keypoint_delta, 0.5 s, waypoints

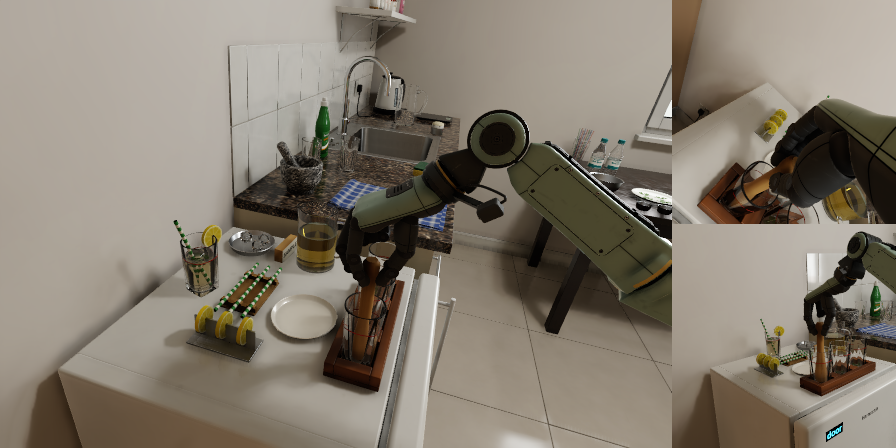R 84 336 502, -5 100 4, -99 -5 13, 11, tips 19 40 148, 30 65 148, 8 74 150, -14 52 67. Camera 527, 4 45 89, 100 -9 0

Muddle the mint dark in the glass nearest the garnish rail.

R501500500490499502511500497t501523492i499496498m499483492r500500500
